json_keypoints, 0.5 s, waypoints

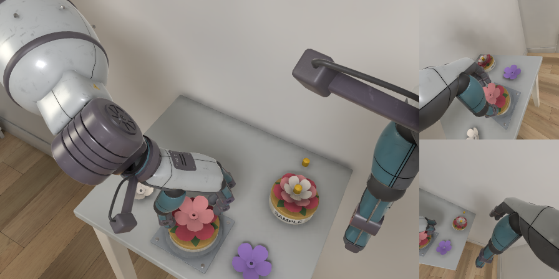R 592 -412 1141, 0 0 -100, 100 0 0, 119, tips 21 -14 152, 30 130 154, 6 130 155. L 549 -192 887, 1 -1 -100, -86 51 -1, 67, tips 21 -13 153, 30 -100 155, 6 -100 155. Camera 310 -381 1459, 52 36 -77, 61 -79 4
{"right": {"points": [591.9, -412.5, 1261.3, 522.4, -412.5, 1141.3, 661.4, -412.5, 1141.3], "thumb": [21.3, -13.5, 151.9], "index": [30.0, 129.6, 153.6], "middle": [5.7, 130.3, 154.5]}, "left": {"points": [547.4, -191.0, 1007.4, 511.3, -170.2, 886.8, 585.9, -214.0, 888.0], "thumb": [21.1, -12.9, 153.4], "index": [29.7, -100.1, 154.8], "middle": [6.2, -99.5, 154.7]}}

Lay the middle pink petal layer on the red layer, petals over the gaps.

{"right": {"points": [591.8, -412.7, 1261.3, 522.3, -412.7, 1141.3, 661.3, -412.7, 1141.3]}, "left": {"points": [547.2, -191.0, 993.3, 511.9, -171.1, 872.7, 585.3, -213.3, 874.0], "thumb": [21.1, -14.1, 153.4], "index": [29.8, -98.8, 154.8], "middle": [6.1, -99.3, 154.7]}}
